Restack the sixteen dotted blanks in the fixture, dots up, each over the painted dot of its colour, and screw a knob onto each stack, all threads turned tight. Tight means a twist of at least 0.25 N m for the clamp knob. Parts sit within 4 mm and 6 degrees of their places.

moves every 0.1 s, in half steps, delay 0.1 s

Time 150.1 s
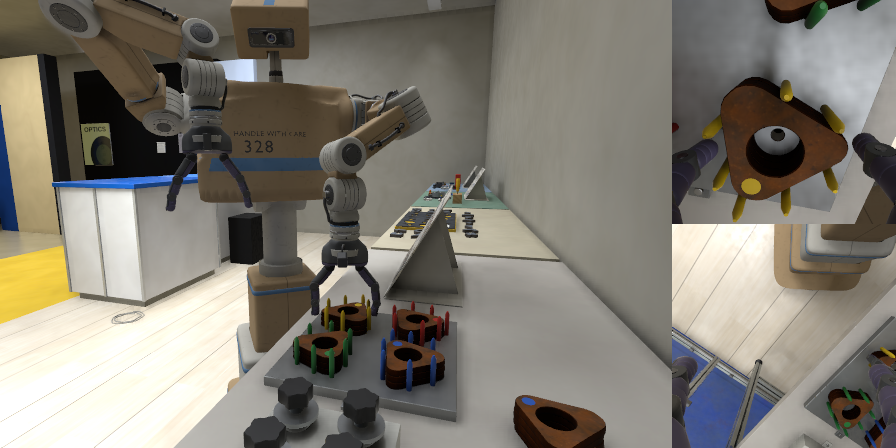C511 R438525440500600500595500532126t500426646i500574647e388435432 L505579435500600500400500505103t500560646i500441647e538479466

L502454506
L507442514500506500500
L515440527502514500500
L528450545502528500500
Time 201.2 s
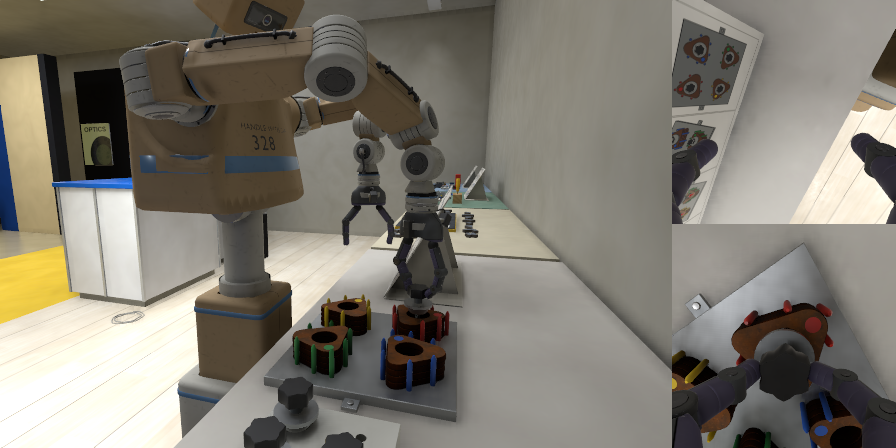C511 R540565425500600500560500420032t500476645i500525646e499467398 L523558504500600500401500489102t500560646i500441647e540458545

hold
R497496499
R498498501500490500500
R497502502500478500500
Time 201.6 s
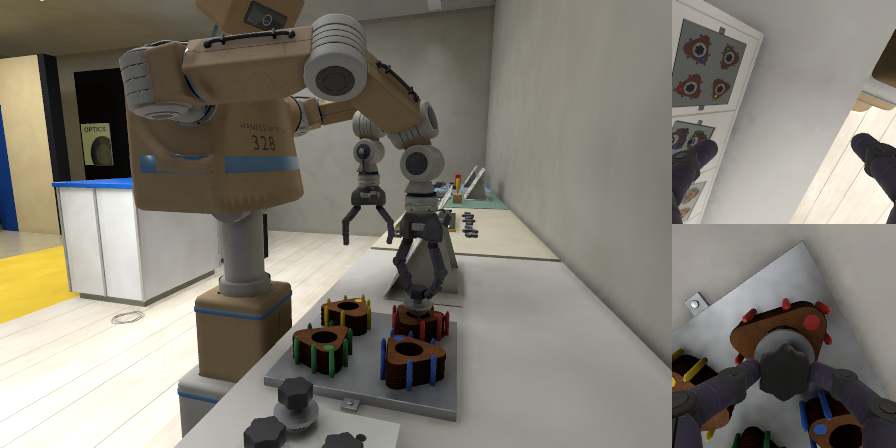C511 R540565424500600500561500420032t500476645i500525646e499467398 L523558504500600500401500489102t500560646i500441647e540458545

R497504502502480499500
R498504501502490499500
R497504499
R497504499
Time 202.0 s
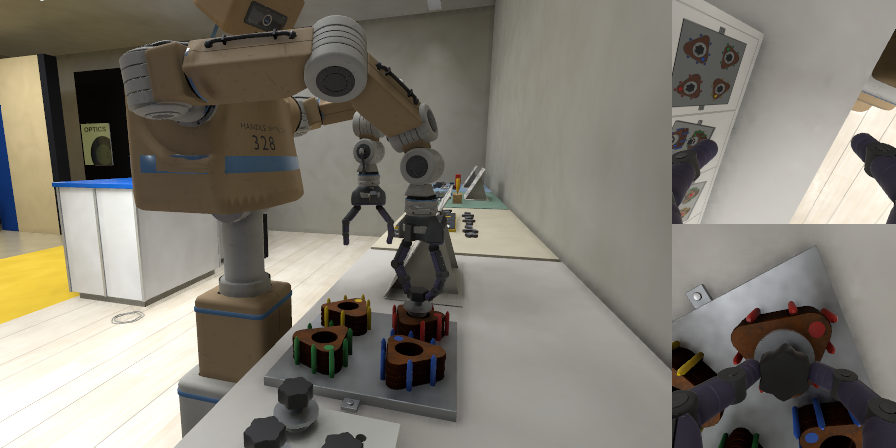C511 R540566425500600500569500428032t500476645i500525646e499468399 L523558504500600500401500489102t500560646i500441647e540458545

R497506499
R497506499
R497502499
R497496499
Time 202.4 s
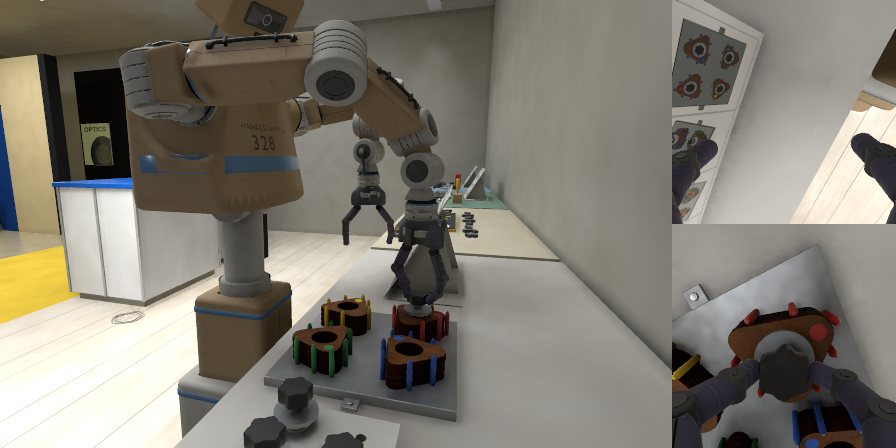C511 R540568425500600500569500428032t500476645i500524646e499469399 L523558504500600500401500489102t500560646i500441647e540458545

hold
hold
hold
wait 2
R497496499500546500500
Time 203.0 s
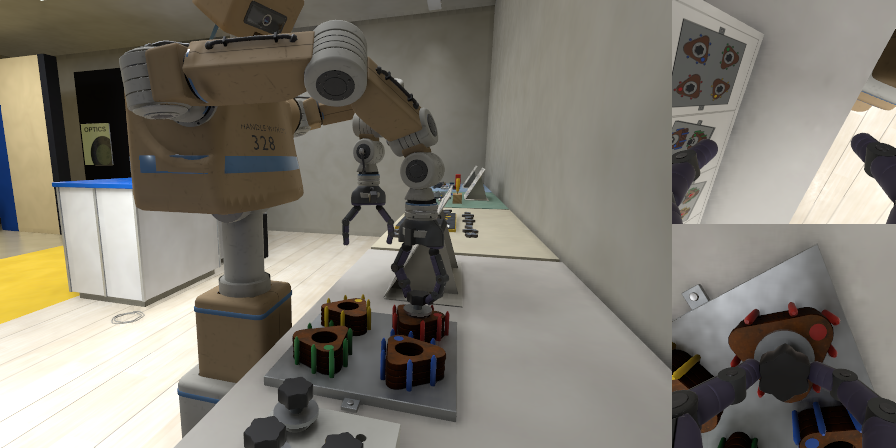C511 R540568425500600500569500428032t500476645i500524646e499469399 L523558504500600500401500489102t500560646i500441647e540458545

R497496499500592500500
R497496499500614500500
R497496499500614500500
R496496501500614500500
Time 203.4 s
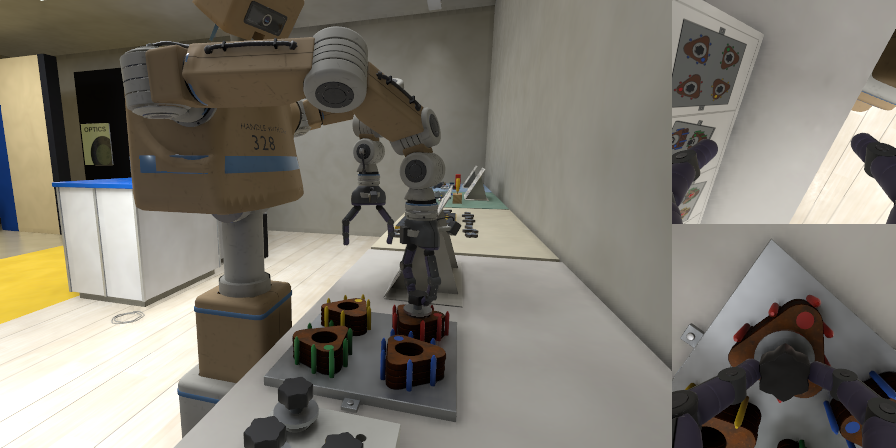C511 R540568425500600500512500401032t500476645i500525646e499474398 L523558504500600500401500489102t500560646i500441647e540458545

R496496501500614500500
R496496501500612500500e499512503
R496496501500614500500e502504506
R497496502500616500500e504500509
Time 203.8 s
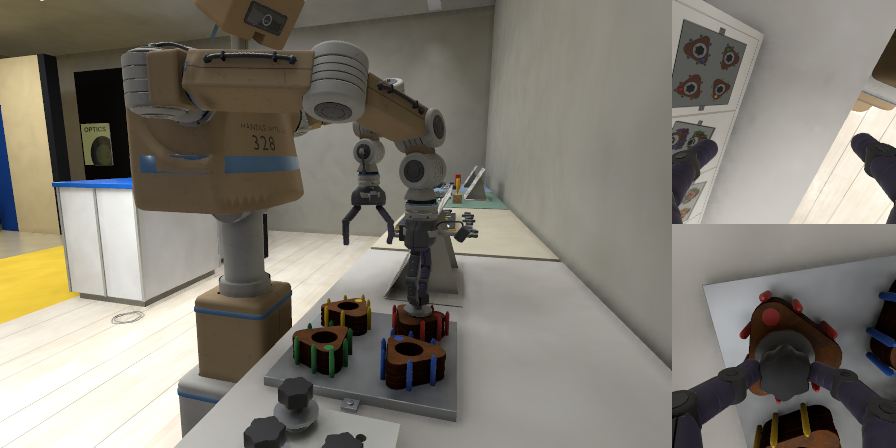C511 R540568424500600500435500424032t500476645i500525646e499476397 L523558504500600500401500489102t500560646i500441647e540458545

R497496502500616500500e500504507
R497496502500616500500e500502507
R497496502500616500500e504498509
R497496502500614500500e500496507
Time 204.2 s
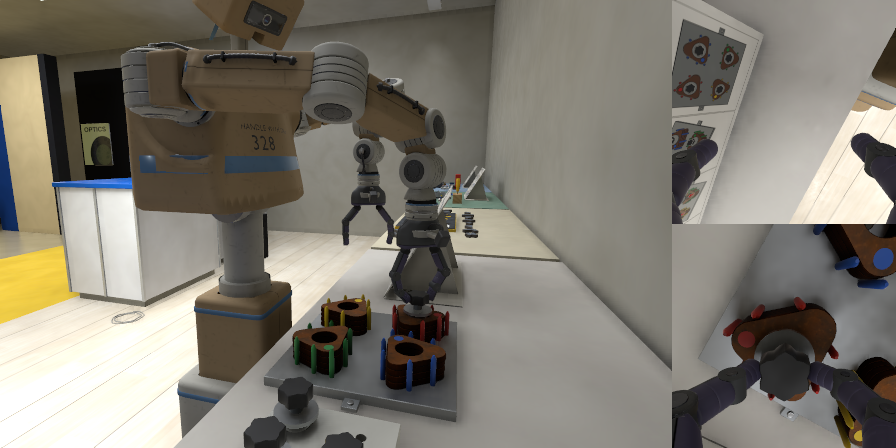C511 R540568424500600499400500498032t500476645i500525646e499476397 L523558503500600500401500489102t500560646i500441647e540458545

R497496502502614499500e501502502
R498496504502614499500e501504502
R499496503500614500500e501502509
R499496503500612500500e500502507
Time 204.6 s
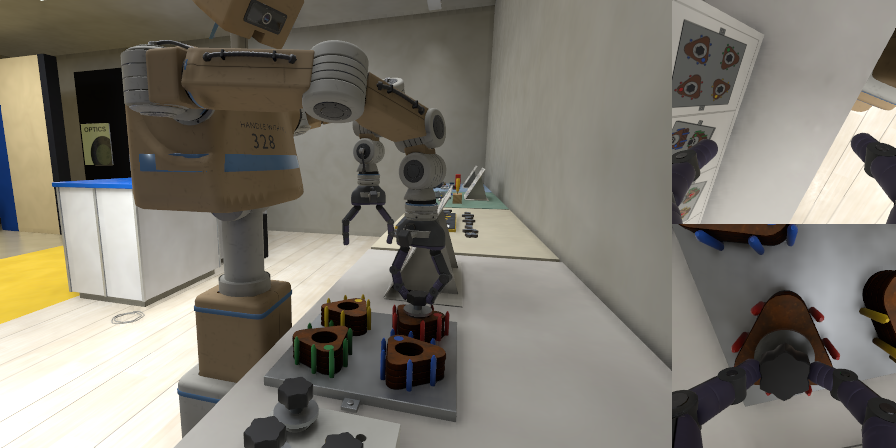C511 R540568424500600500432500573032t500476645i500525646e499476397 L523558503500600500401500489102t500560646i500441647e540458545

R499496503500614500500e500498507
R499496503500616500500e499502506
R499496503500616500500e499502506
R500496500502614499500e500504500
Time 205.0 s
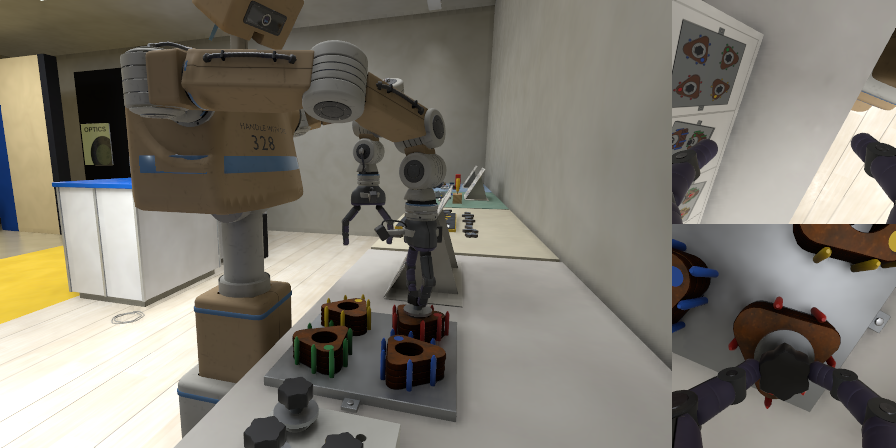C511 R540568425499600500508500600032t500475645i500525646e499477397 L523558504500600500401500489102t500560646i500441647e540458545

R500496500500614500500e501502504
R500496500500616500500e499502503
R500496500499614498500e502498503
R500496500499614498500e503500505
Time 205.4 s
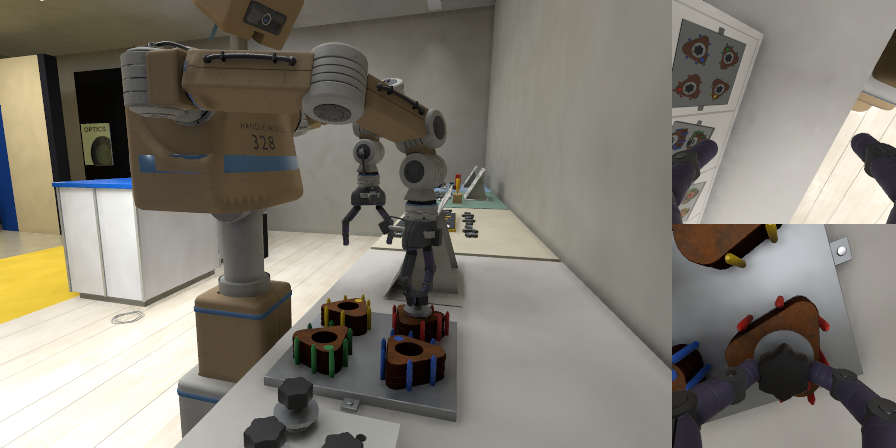C511 R540568425499600500579500561032t500475645i500524646e499477397 L523558504500600500401500489102t500560646i500441647e540458545

R499498498500614500500t500517494i500475491e501498504
R499498498500604500500t500506499i500491498
R499498498500580500500t500499500i500501500
R497498499500518500500t500497500i500503500
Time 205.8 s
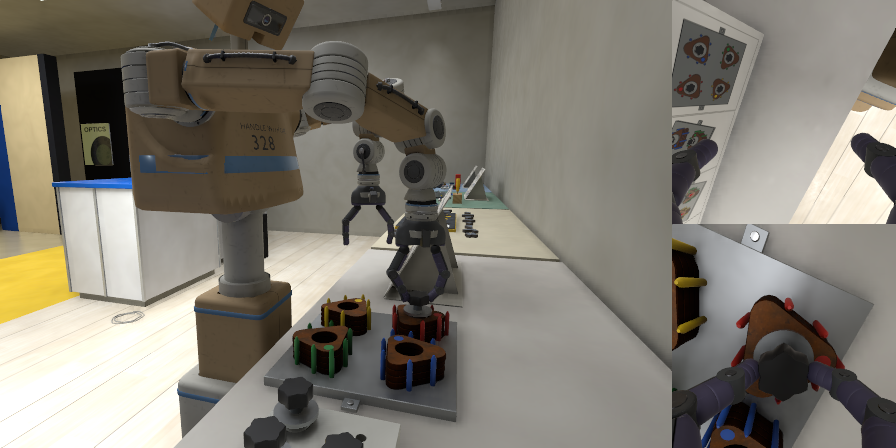C511 R540568425500600500599500489034t500474646i500524646e499478397 L523558504500600500401500489102t500560646i500441647e540458545

R496498498500452500500t500496500i500505500
R496498498499410498500t500494500i500508500
R497496499501390497500i500506500
R496496501500384500500t500497500e503476512
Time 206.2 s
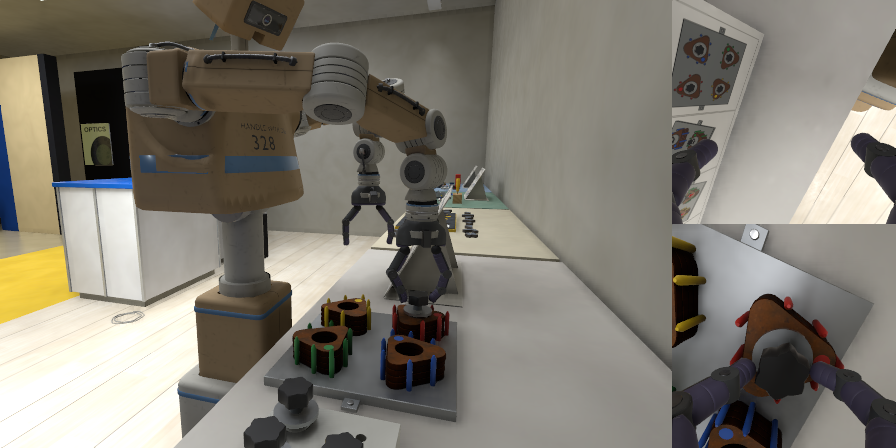C511 R540568425500600500597500525045t500468646i500530646e499475397 L523558504500600500401500489102t500560646i500441647e540458545

R496498501500386500500
R496498501500384500500
R496496501500386500500e503474515
R496496498500386500500
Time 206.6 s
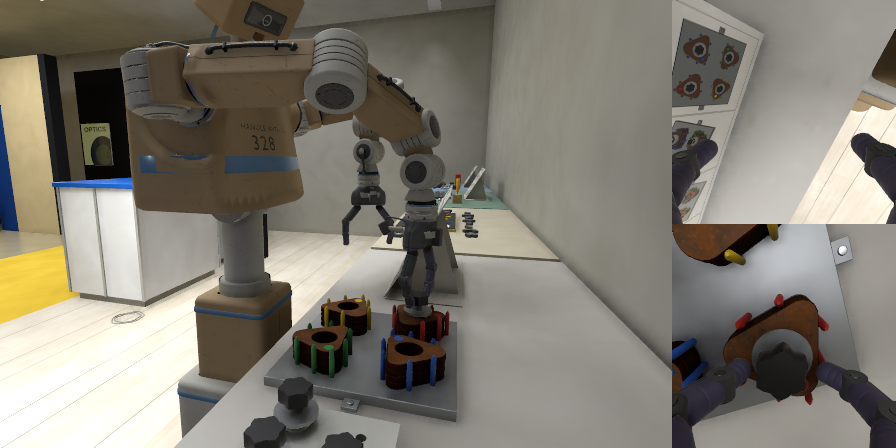C511 R540568425500600500546500589049t500467646i500532646e500470399 L523558504500600500401500489102t500560646i500441647e540458545

R496498498500386500500e501494509
R497498499500388500500e502504503
R497496499500386500500e503506501
R497496499500386500500
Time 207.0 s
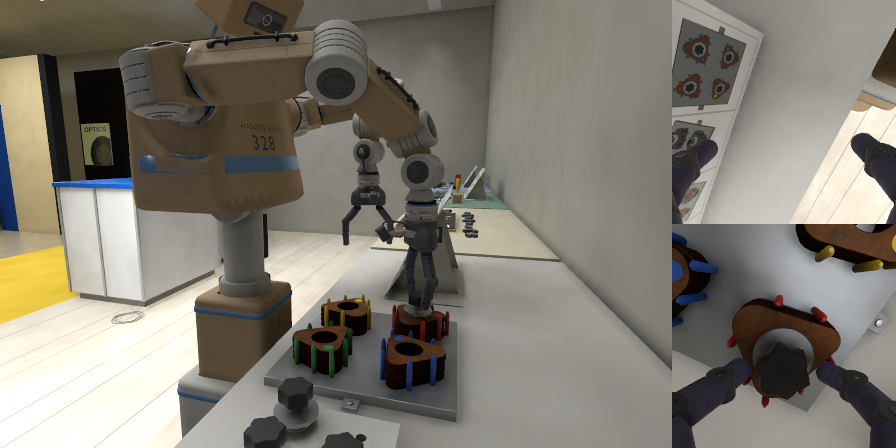C511 R540568425500600500465500594049t500467646i500532646e500468400 L523558504500600500401500489102t500560646i500441647e540458545

R497498499500384500500e502502506
R497498499500386500500e502506503
R496498498500386500500e502510499
R496498498500388500500
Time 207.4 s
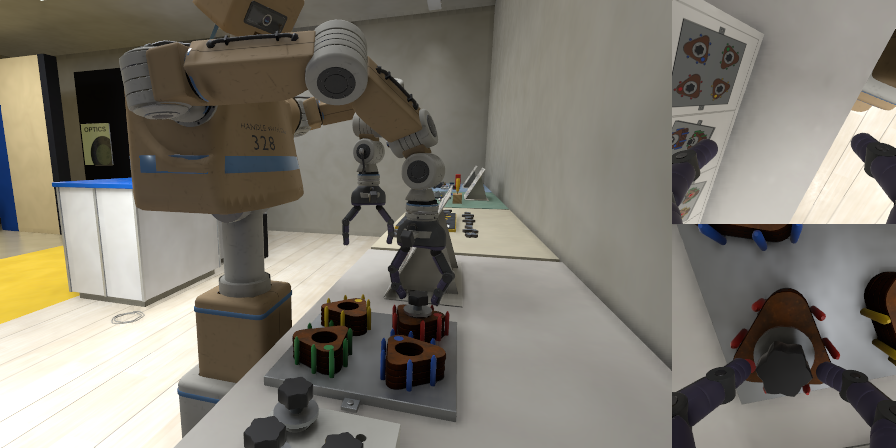C511 R540568425499600500407500536049t500467646i500532646e500469400 L523558504500600500401500489102t500560646i500441647e540458545

R496498501500386500500e502502503
R496496501502384499500e501504497
R497496499502386499500e501506497
R497496499500386500500e502500506
